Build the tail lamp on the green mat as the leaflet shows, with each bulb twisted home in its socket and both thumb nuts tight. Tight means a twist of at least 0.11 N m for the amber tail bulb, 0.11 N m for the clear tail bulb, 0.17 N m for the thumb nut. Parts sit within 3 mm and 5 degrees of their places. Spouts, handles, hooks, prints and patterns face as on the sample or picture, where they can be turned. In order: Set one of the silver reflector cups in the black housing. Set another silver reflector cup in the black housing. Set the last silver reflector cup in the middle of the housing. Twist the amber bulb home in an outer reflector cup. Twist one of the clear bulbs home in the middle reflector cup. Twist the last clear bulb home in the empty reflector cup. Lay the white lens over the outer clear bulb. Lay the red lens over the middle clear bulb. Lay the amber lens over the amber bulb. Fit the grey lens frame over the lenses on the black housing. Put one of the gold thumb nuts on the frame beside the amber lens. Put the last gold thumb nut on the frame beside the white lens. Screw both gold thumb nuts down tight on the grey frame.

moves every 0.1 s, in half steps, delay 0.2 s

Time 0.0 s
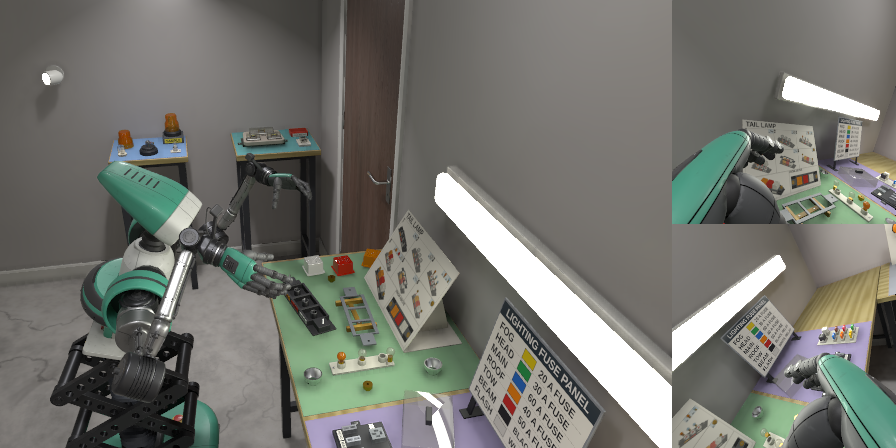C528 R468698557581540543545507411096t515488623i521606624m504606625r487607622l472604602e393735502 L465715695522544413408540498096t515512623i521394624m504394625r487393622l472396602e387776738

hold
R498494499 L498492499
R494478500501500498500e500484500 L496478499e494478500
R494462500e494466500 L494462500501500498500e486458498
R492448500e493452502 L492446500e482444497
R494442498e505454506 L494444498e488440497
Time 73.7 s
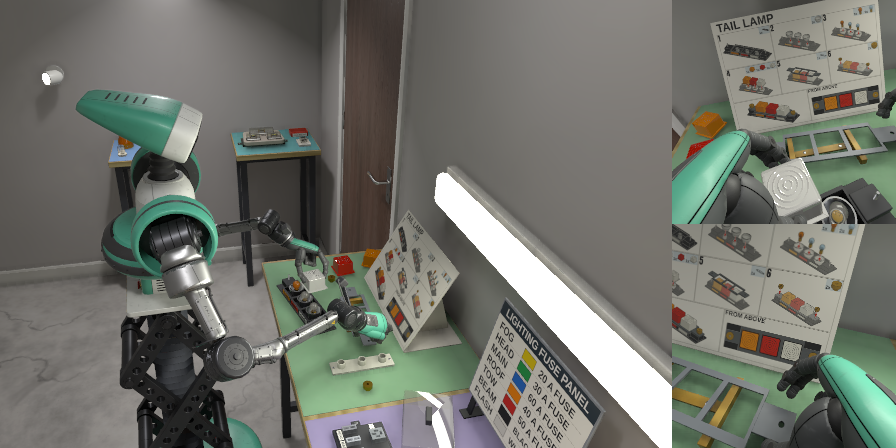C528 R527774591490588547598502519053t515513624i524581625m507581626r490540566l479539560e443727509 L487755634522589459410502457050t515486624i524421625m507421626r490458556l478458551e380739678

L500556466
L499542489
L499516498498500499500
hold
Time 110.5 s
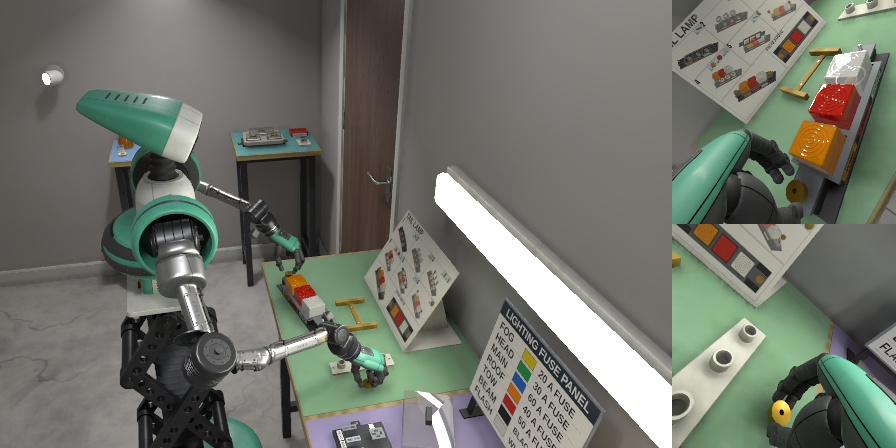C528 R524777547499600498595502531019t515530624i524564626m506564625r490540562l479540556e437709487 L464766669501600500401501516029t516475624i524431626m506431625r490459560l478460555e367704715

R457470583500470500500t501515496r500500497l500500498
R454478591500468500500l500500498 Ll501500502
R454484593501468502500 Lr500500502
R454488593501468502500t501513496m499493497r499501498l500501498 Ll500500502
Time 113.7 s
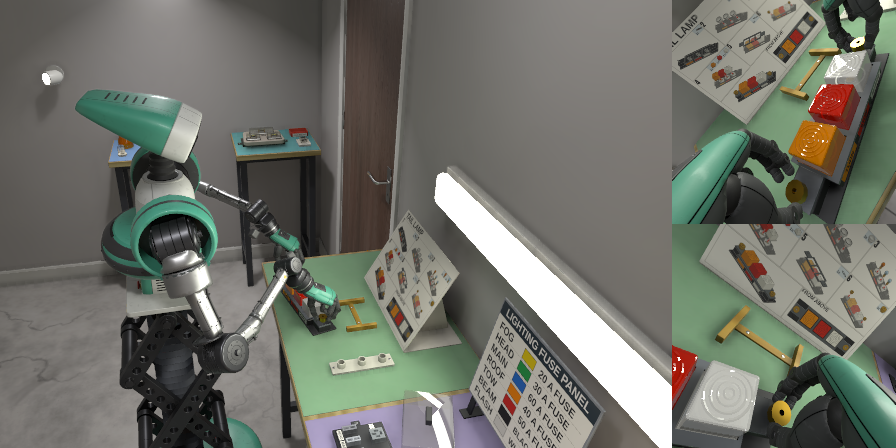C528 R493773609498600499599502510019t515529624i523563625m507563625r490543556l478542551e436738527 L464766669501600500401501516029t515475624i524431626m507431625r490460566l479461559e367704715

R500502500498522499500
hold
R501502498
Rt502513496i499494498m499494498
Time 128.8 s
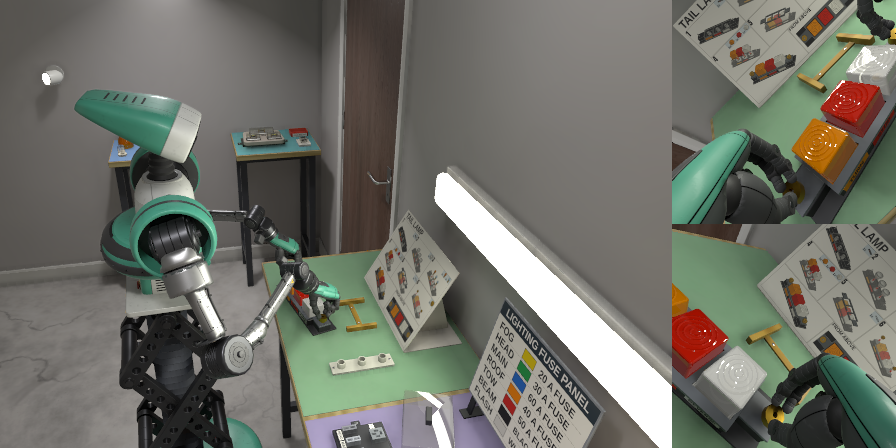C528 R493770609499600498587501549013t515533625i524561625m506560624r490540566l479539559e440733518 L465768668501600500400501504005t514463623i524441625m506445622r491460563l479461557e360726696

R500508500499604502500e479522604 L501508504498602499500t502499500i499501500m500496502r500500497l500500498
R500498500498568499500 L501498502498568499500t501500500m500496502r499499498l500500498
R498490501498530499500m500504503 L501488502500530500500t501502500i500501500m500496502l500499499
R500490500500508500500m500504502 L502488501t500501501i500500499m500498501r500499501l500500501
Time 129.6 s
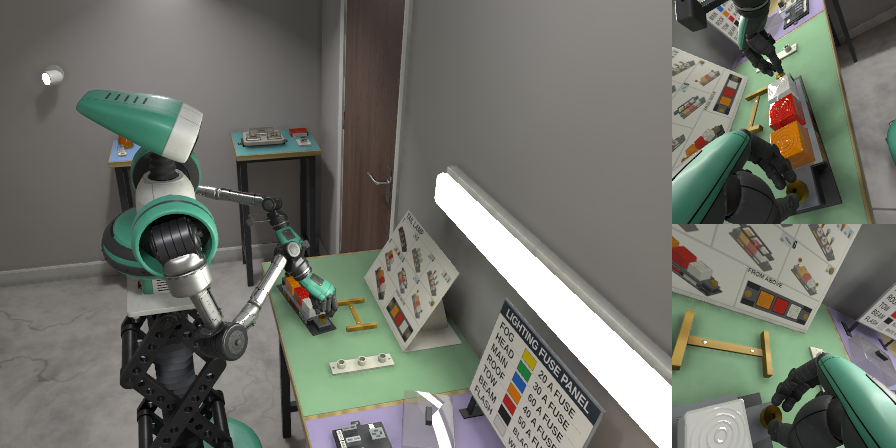C528 R493769609499600498595501470014t515533625i524561626m506563627r490540566l479539559e433742544 L465766669501600500434501575011t515466624i523440625m506440625r490460563l479461557e370712711

R502500501500460500500 L501500498500460500500e475504493
R501500498500420500500 L499500498500418500500e452526473
R497500497500394500500 L497500495500394500500e446550451
R497498497502386501500 L497500495500388500500
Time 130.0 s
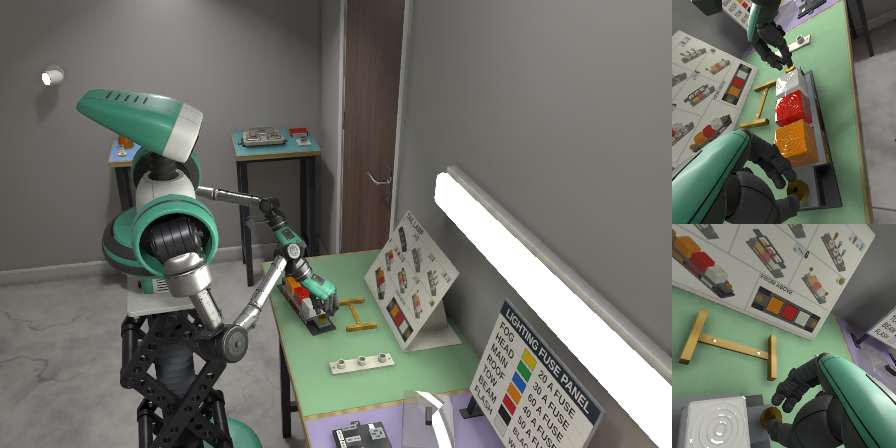C528 R493769609499600497600501498013t515533625i524561626m506561625r490540566l479539559e434740535 L465766669501600500416501554012t515467624i523439625m506439625r490460566l478461559e365714709

R501498498502384501500 L501498498502384501500e479590402
R502498499502384501500 L504500501502382501500
R502500499501386502500 L504500501502382501500
R502498501501386502500 L502500501502384501500
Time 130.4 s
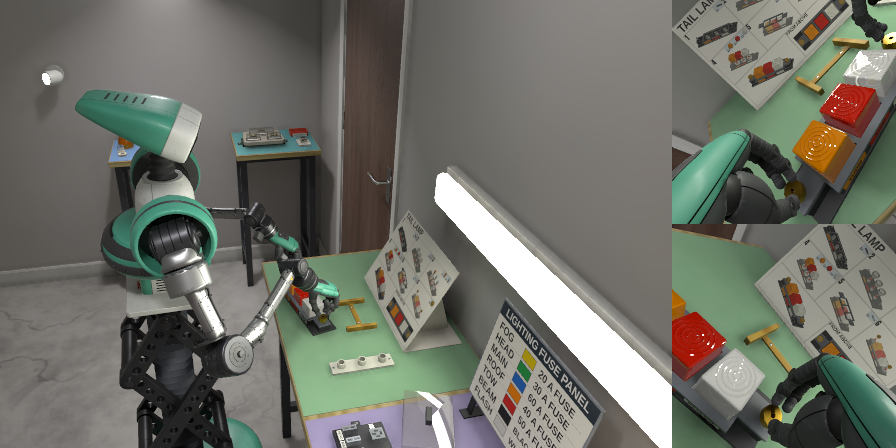C528 R493769609499600497576503564013t515533625i524561626m506561625r490540566l479539559e440734520 L465766669501600499401501486012t515467624i523439625m506439625r490460566l478461559e360725697

R502498499501386502500 L501500498502384501500
R502498499504388501500 L501500498502386501500
R500506500504422501500 L501506496501422502500
R499516502 L499516496
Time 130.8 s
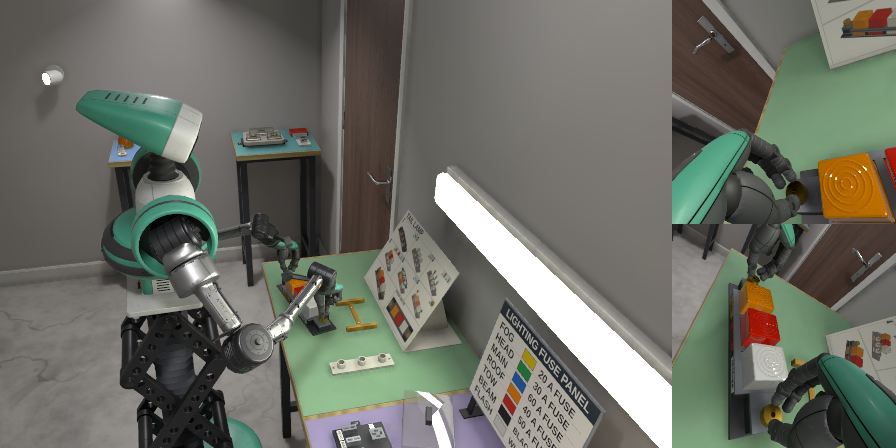C528 R494769608500600497495503600013t515533625i524561626m506561625r490540566l479539559e455721514 L465766669503600499453500412012t515467624i523439625m506439625r490460566l478461559e371743666

R498516501499530502500 L498516499502530501500e476492532
R498510499499582502500e457520470 L496512501502580501500e440476582
R496508499500608500500e441532474 L496510501500608500500m500498502e428458610
R496508499500614500500e438544496 L498510501499616502500t499501500e434440618
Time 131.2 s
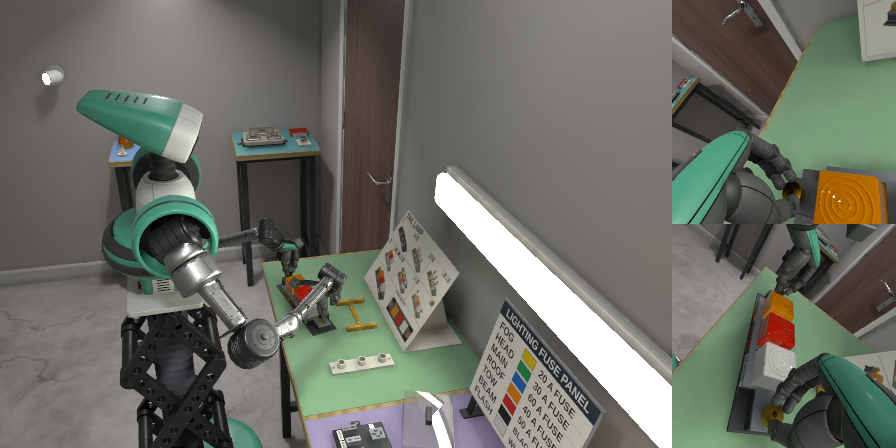C528 R494770609499600498507502600012t515533625i524560625m506560624r490540566l479539559e453722513 L466767669503600500442502418011t516467624i523439625m506441624r490460566l478461559e369742670

R498508501499616502500m500501502 L498510501499618502500m501498503e452424626
R500508500499618502500 L498510501499616502500t498501501m501497503e473408626
R500508500500618500500 L498510501499616502500t497501501
R500508500498616499500 L498512501498616501500m500496503
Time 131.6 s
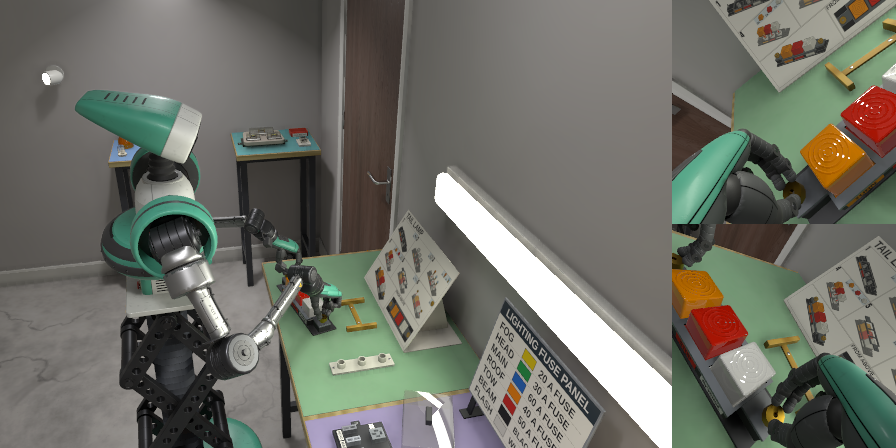C528 R493770609499600498578502563013t515533625i524560625m506560624r490540566l479539559e441732517 L465767669502600500401502488011t516467624i523439625m506441624r490460566l478461559e360727695

R500508500498614501500 L497510503498612501500m500495503
R500508500499610502500m500503502 L498510506498608499500t498501500e546460541
R498502499500582500500 L501504504498580499500e537488515
R498490499m501504503 L499492502498538499500m501494504
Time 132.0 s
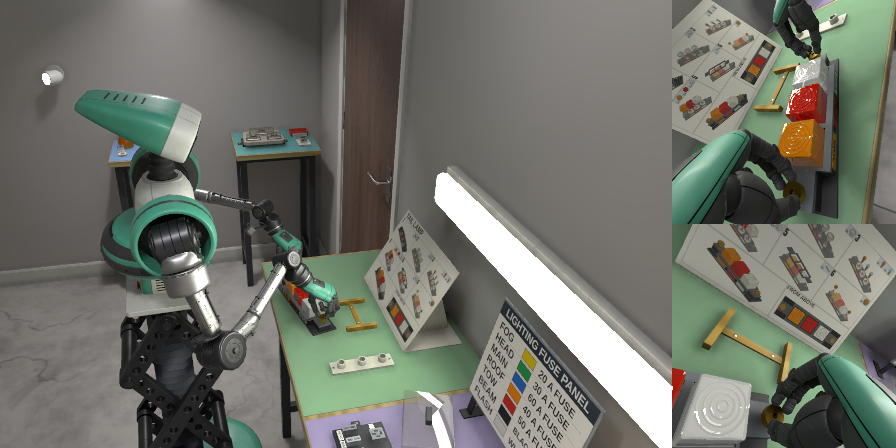C528 R493770609499600498599501487012t515533625i524561626m506559624r490540566l479539559e432741538 L465768669501600501422501563012t515467625i523439625m506441624r490460566l478461559e368711711

R500486500499482502500 L500488500499482502500e487502496
R501492498499430502500m500501500e522488427 L499492496499430502500t501500500m500496502e453540463
R499496496500398500500m500499499e529476394 L498498493500396500500m499502499e440568434
R499498496500386500500m500498498 L497500497500386500500m499504498
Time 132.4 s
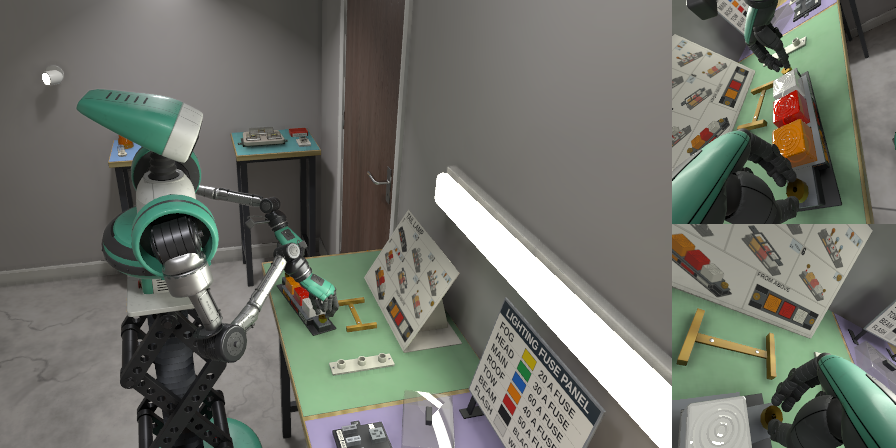C528 R493769609498600497600502493014t515533625i524561626m507563627r490540566l479539559e434741537 L465766669501600500419501558015t514468625i523439625m507435628r490460566l478461559e366714709

R501496498502384501500 L500498500502384499500m500503498e474586398
R502498501502384501500 L504498501502382501500
R502500501504384501500 L504498501502382501500
R502498501503386503500 L502498499502384501500
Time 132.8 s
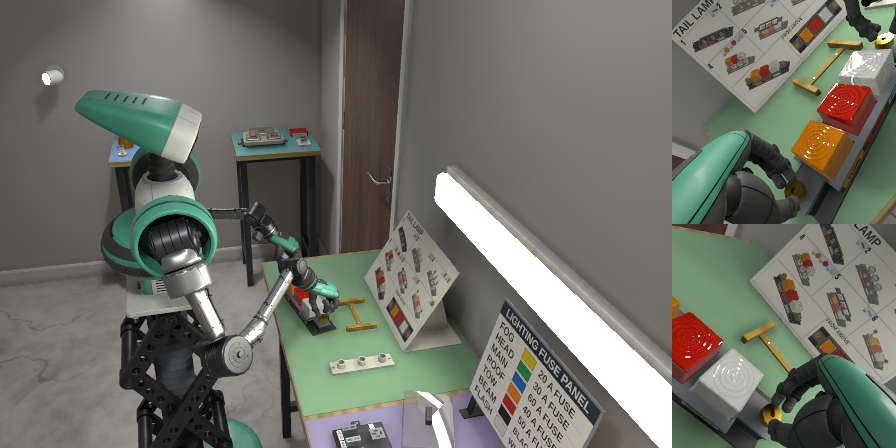C528 R493769608499600496579503561013t515533625i524561626m507561625r490540566l479539559e439735521 L465766669501600499401501490013t515468625i523439625m506439626r490460566l478461559e359726695

R502498499501386502500 L501498498502384501500
R502498499502386501500 L501500498502386501500e580538399
R502504501504414501500 L501506496502414501500
R501514504503458503500 L501516496501458502500
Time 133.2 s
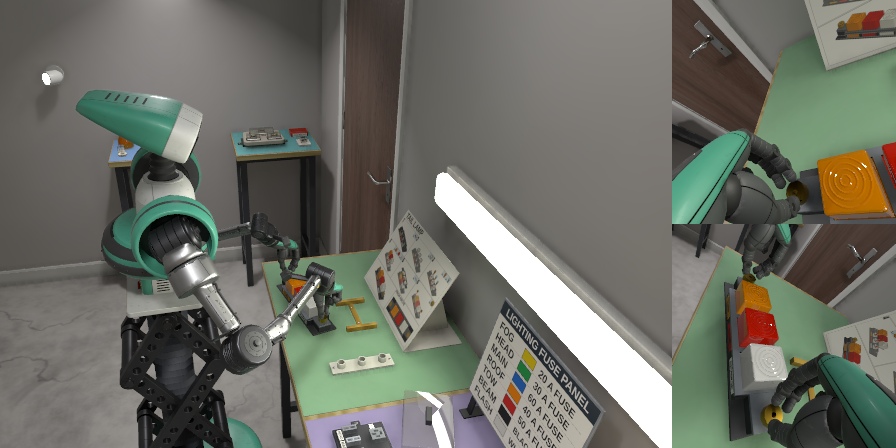C528 R493769608500600496508504600013t515533625i524561626m507561625r490540566l479539559e452723513 L465766669502600499441501419013t515468625i523439625m506439626r490460566l478461559e366742670

R499518502501518502500 L498518499501518502500
R498510499500574500500e460518472 L498514499499574502500
R497508497498604499500m499502502e444528471 L496512499499606502500
R498508499498614501500e440540491 L496512499499616502500t499499500
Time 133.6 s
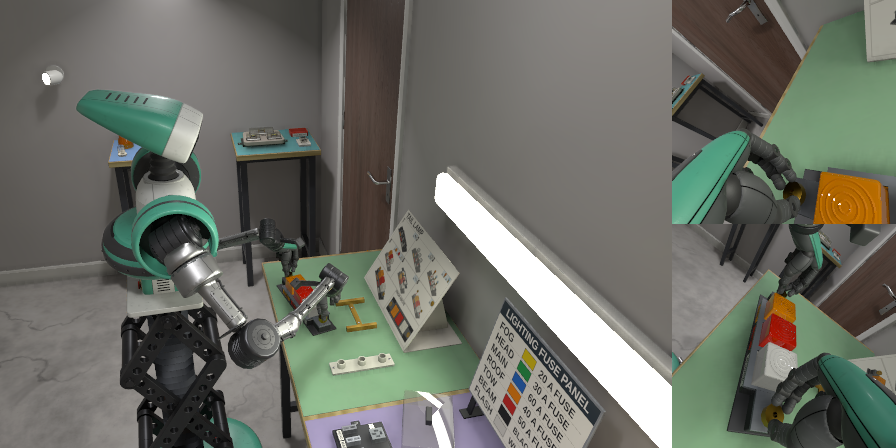C528 R494771609499600498503502600012t515533625i524561625m507560624r490540566l479539559e454722514 L466767669503600500446502416012t516468625i523439625m506441624r490460566l478461559e370743666

R499508502499616502500m500501502e438552519 L498512499499618502500t499499499m500498502
R500508500500618500500 L498512499499618502500
R500508500500618500500m500503502 L498512499498618501500m500497503
R500508500500618500500 L498512501498616501500t498499500
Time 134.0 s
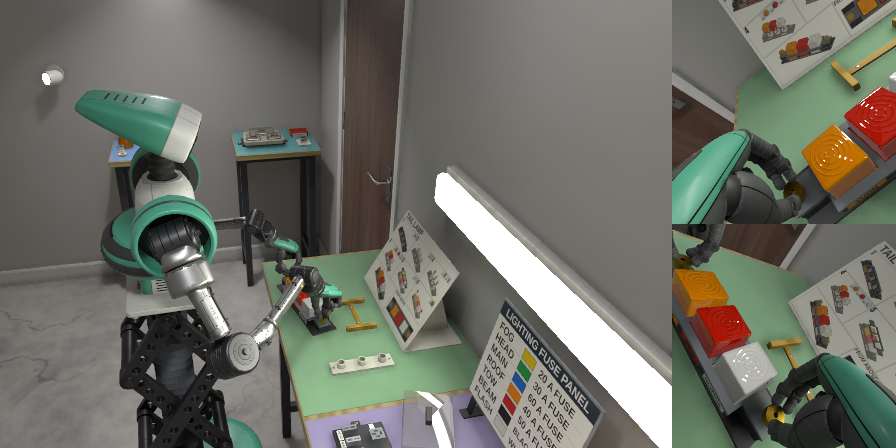C528 R493771609499600498575502566012t515533625i524561626m506559624r490540566l479539559e441732517 L465768669502600501401502484012t516467624i523439625m506441624r490460566l478461559e360730691

R500508500499616502500m500503503 L497510503498614501500m500496503
R500508500498614501500m500504503e473530613 L497510503499612502500e547450552
R500502500498590501500 L499504504498586499500m501495503
R498492499498546499500m501505503 L499494502498546499500
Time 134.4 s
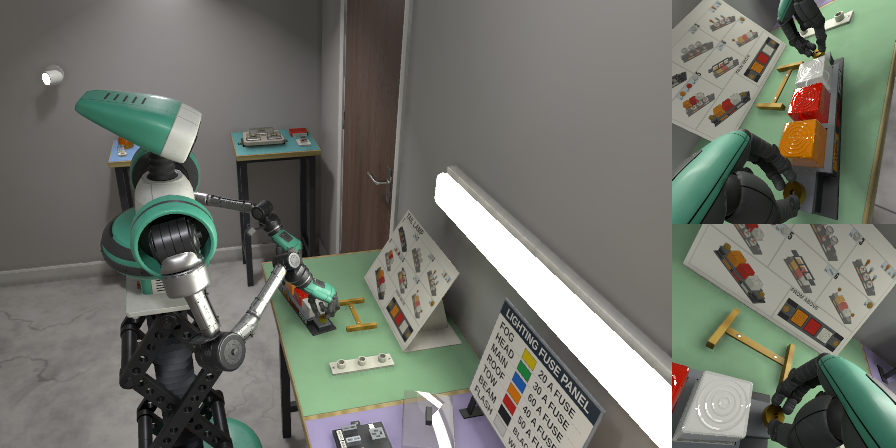C528 R493770609499600499600501500012t515533625i524561626m506559624r490540566l479539559e433740532 L465768669501600500415501553011t515467624i523439625m506441624r490460566l478461559e364716707

R501488498500490500500 L500488500498490499500
R501490496500438500500 L499490496500438500500t500501500m500495503e462516480
R499494496500404500500m500499499 L497496495499404502500t501501500m500501500e449542455
R499496498502390501500m499498498 L497500495500390500500m500503498
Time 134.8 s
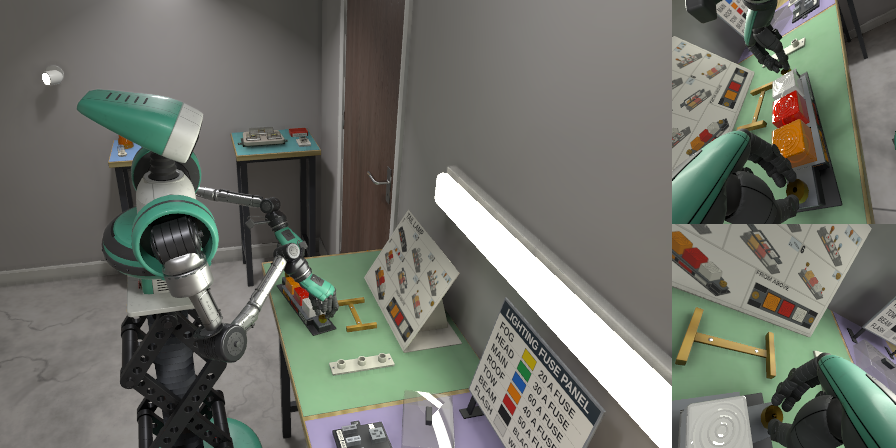C528 R493769609499600497600501491014t515533625i524561626m507563627r490540566l479539559e433741538 L465767669501600500420501560014t514467624i523439625m507436627r490460566l478461559e366714709

R501498498502386501500 L501498498502384501500e471582408
R502498501502384501500m500499499 L502498501502382501500
R502498501502384501500 L503498503502382501500
R502498499503386503500 L502500501502384501500
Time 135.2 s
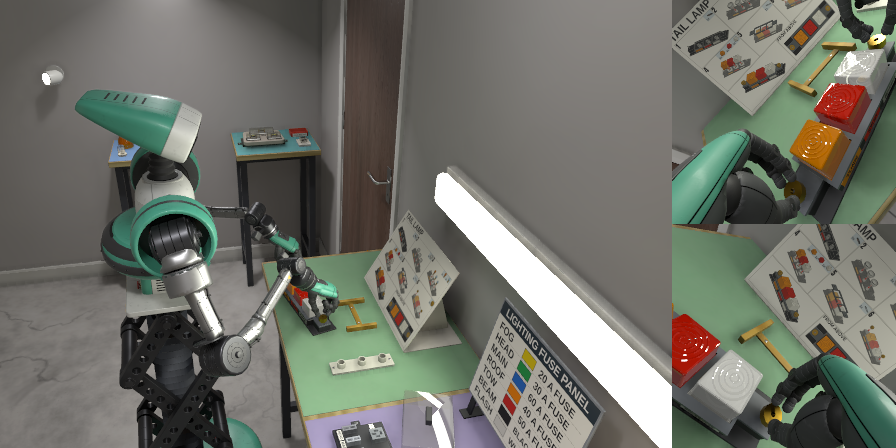C528 R493769609499600496575503566013t515533625i524561626m506561625r490540566l479539559e441732518 L465766669501600499401501483013t515467624i523439625m507439625r490460566l478461559e359729691

R502498499503386503500 L502498499502386501500
R504498499501386502500 L501498496502386501500
R504502501504406501500 L501504496502406501500
R501512502504450501500 L501516496501450502500
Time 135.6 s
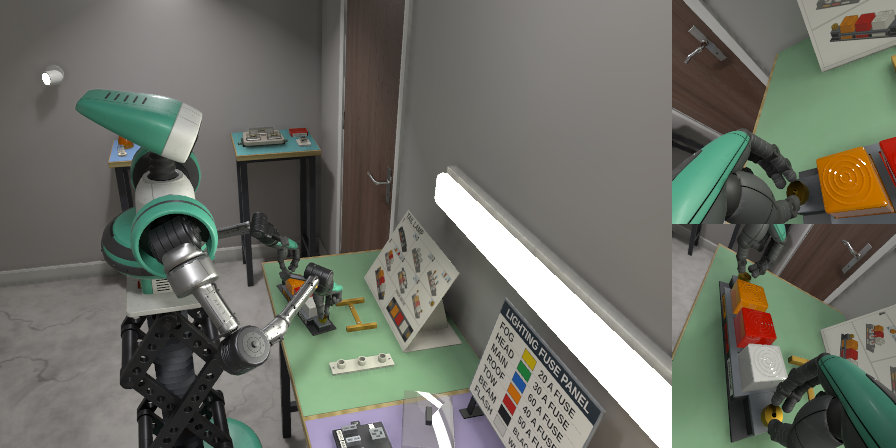C528 R493769608499600497512503599013t515533625i524561626m506561625r490540566l479539559e451724513 L465766669502600499438501422013t515467624i523439625m507439625r490460566l478461559e366740672

R498518501502506501500 L501518498501506502500
R498512501500562500500e467518478 L496514499501562502500e455486562
R496508499498600501500e450528473 L496512499499600502500e430468602
R498508499498614501500e441538487 L496512499499616502500e429450619
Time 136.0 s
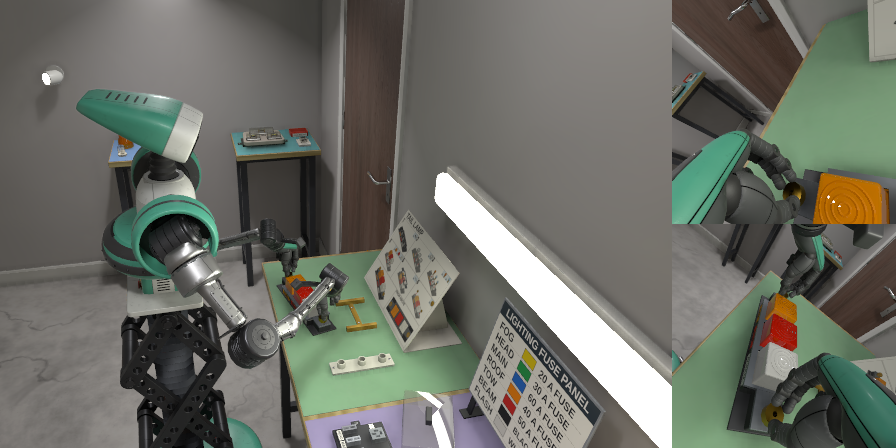C528 R494771609500600499491501600012t515533625i523560625m506560624r490540566l479539559e456721516 L466767669503600500457502410012t515468624i523439625m506440624r490460566l478461559e373744661

R499508502500616500500m500501502e438550513 L498510499499618502500m500498502e442432625
R499508502500616500500 L498510499499618502500t497500501e464418629
R500508500500618500500i500502500 L498510499499618502500m500497503
R500508500499618502500 L498512501499618502500
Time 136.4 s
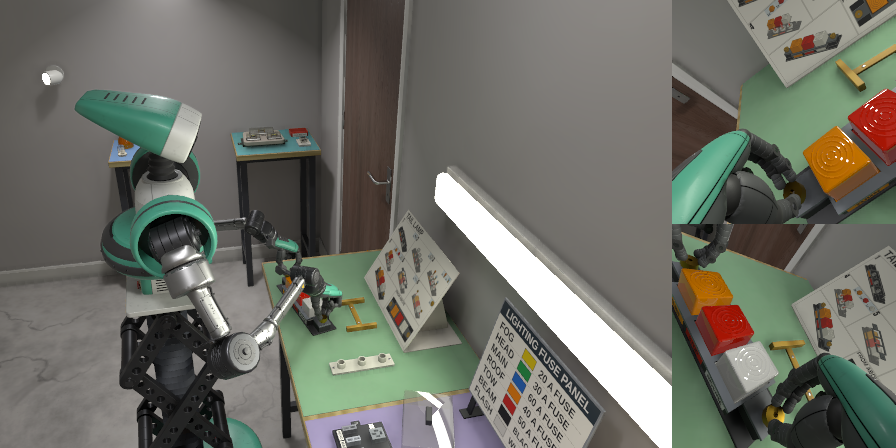C528 R493771609500600498565502576012t515533625i523560625m506560624r490540566l479539559e445728514 L465768669502600500405502469012t517467624i523439625m506440624r490460566l478461559e361735684

R500508500499616502500 L497512503498614501500m500497503
R500508500498612501500m500503502 L498512506498610501500t498501500e544442557
R500504500498596499500 L500508506498594499500
R500494500498558499500i500499500m500504503 L501498504498556499500t498501499m500496503
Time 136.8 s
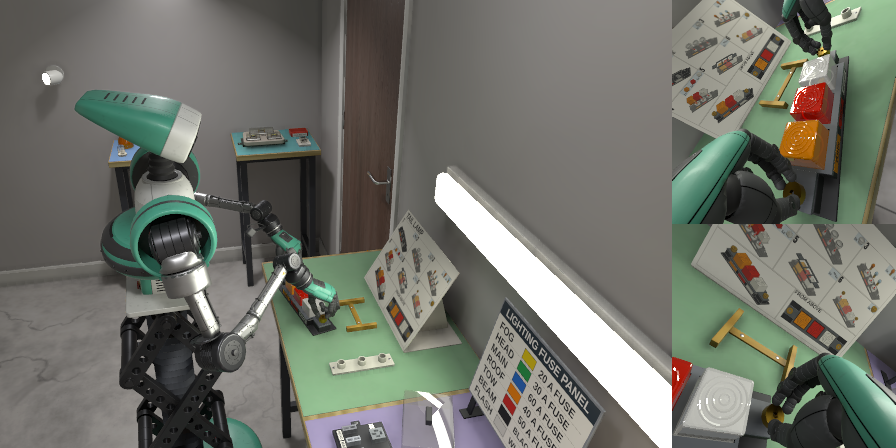C528 R493770609499600498600501504013t515533625i523561625m506559624r490540566l479539559e434740530 L465768668501600500413501549011t515466625i523439625m506440624r490460566l478461559e364716707

R500486500 L499490502
L500490500t500501500m500495503
Rm500499499 Lt501500500m500499500
Rm500498498 Lm500502498
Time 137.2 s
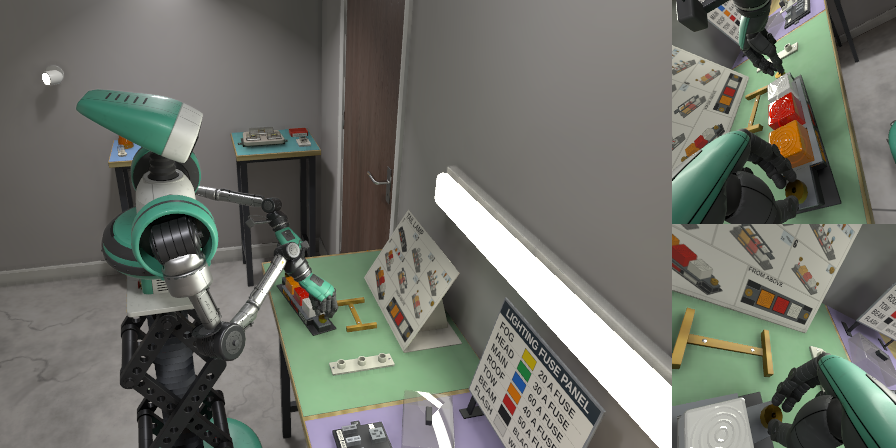C528 R493769609499600497595500470014t515533625i523560625m506563627r490540566l479539559e431742544 L465767669501600500434501575014t514467624i523439625m506437628r490460566l478461559e370712711

R500498500
R500498500500488500500e508498481 L500500500500488500500t501500500
R502500501502448501500 L501500498500448500500e469512486
R501500498502410501500 L497500497501410502500e450534466
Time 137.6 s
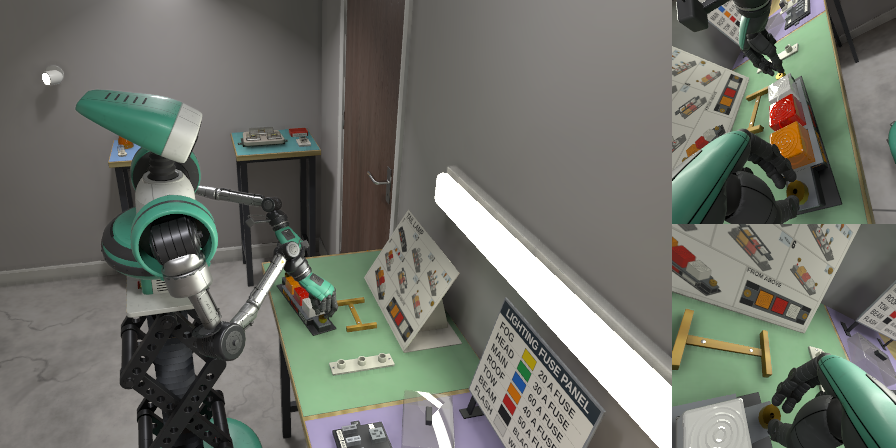C528 R493768609499600497596500471013t515533625i523560625m506561625r490540566l479539559e431742544 L465766669501600500433501574013t514467624i523439625m506439626r490460566l478461559e370712711

R499498496500390500500 L497500495502392501500e451558441
R499498496500386500500 L499498496502386499500
R501498498502384501500 L502498501501384498500
R500500500501384502500 L501498502500382500500
